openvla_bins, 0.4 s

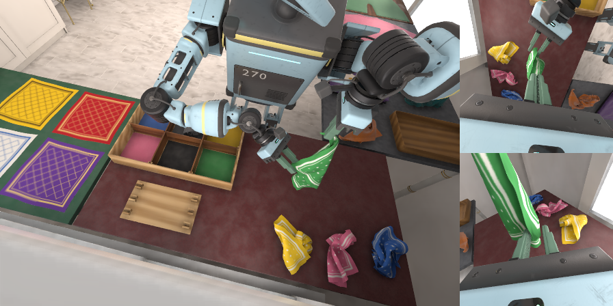R 209 43 674, 70 70 14, -58 68 -45, 24. L 254 -50 525, -10 51 85, 29 -81 51, 2. Base. Camera 793, 9 -51 -86

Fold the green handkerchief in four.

128 128 128 128 128 128 3 128 128 128 128 128 128 1 128 128 128
